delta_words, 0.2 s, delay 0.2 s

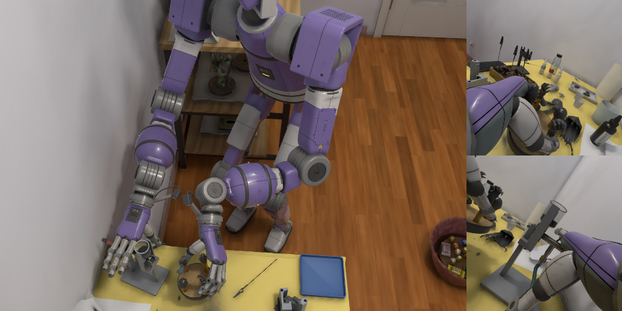R -260 1104 584, -11 87 -47, -26 -48 -84, 96, tips 47 -31 111, 27 148 90, 4 153 102, -18 145 97. L -105 1066 507, -57 58 -58, -70 3 71, 61, tips 16 -9 123, 21 -85 125, 4 -85 125, -13 -97 121. Base. Camera 1827, 0 76 65, 100 0 0

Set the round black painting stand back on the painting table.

R down 19 away 3 tipaway 2t500500500i500495507m500500500r500500501 L left 8 down 4 near 19 ccw 1 close 15t503463493i500520498m499510498r501508501 B500500500
